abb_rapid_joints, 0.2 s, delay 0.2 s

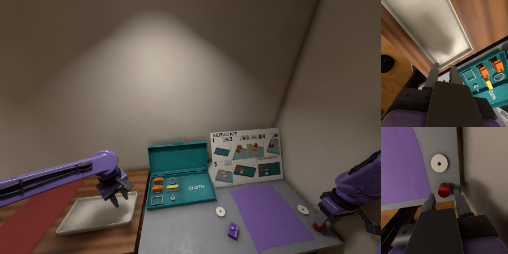R joints 159 28 -56 109 16 -43 -48, 269 -604 861, 0 0 -100, -10 -100 0, 48. L joints 122 37 53 98 -41 -85 113, 520 180 912, 0 0 -100, 63 -77 0, 29. Torso joints 682. Base. Camera 138 -22 1426, 85 -21 -47, -24 -97 0
T_ROB_R: MoveAbsJ [159.2,27.9,-56.5,109.3,16.2,-42.9,-47.9], vmax, fine, tool0;
T_ROB_R: g_MoveTo 47.9;
T_ROB_L: MoveAbsJ [122.3,37.3,52.7,98.0,-41.4,-85.4,112.6], vmax, fine, tool0;
T_ROB_L: g_MoveTo 29.2;
Set_torso [682.2];
Set_base [0.0,0.0,0.0];

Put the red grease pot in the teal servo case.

T_ROB_R: MoveAbsJ [158.2,29.0,-55.8,109.2,15.8,-41.2,-48.3], vmax, fine, tool0;
T_ROB_L: MoveAbsJ [122.2,37.2,52.8,97.9,-41.3,-85.4,112.6], vmax, fine, tool0;
Set_base [0.1,0.0,0.0];
